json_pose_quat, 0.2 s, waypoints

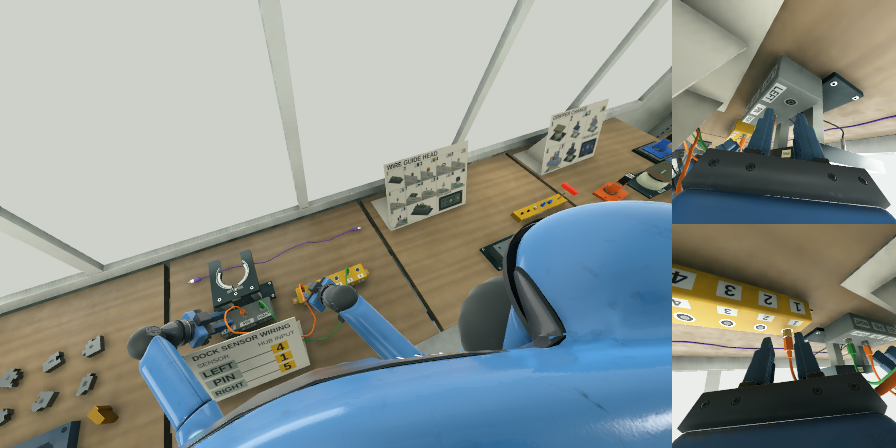R 410 -43 928, 54 35 -77, -58 82 -3, 30. L 416 244 924, 25 -55 -80, 90 43 -1, 30. Base. Camera 99 -26 1739, 55 -21 -81, -35 -94 0
{"right": {"position": [0.410, -0.043, 0.928], "rotation": [0.331, -0.291, 0.893, 0.088], "gripper": 0.030}, "left": {"position": [0.416, 0.244, 0.924], "rotation": [0.267, 0.505, 0.801, -0.175], "gripper": 0.030}, "base": [0.000, 0.000, 0.000]}

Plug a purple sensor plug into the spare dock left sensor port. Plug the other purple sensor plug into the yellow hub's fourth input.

{"right": {"position": [0.412, -0.061, 0.939], "rotation": [0.328, -0.321, 0.887, 0.053]}, "left": {"position": [0.408, 0.292, 0.926], "rotation": [0.227, 0.503, 0.819, -0.156]}}
